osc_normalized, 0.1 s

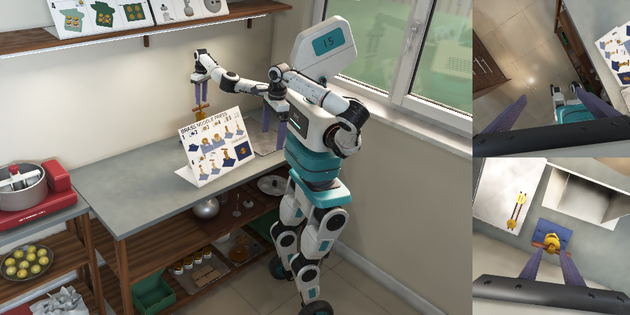R 398 -631 262, 0 -1 -100, 79 61 -1, 44. L 333 167 452, 0 0 -100, 0 -100 0, 128. Base. Camera 956 1436 1222, -30 -80 -52, -94 33 5

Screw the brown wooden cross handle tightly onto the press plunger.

[-0.065, 0.075, 0.046, 0.000, 0.000, 0.000, 0.06, 0.000, 0.000, 0.000, 0.000, 0.000, 0.000, -1.00, 0.000, 0.000, 0.000]
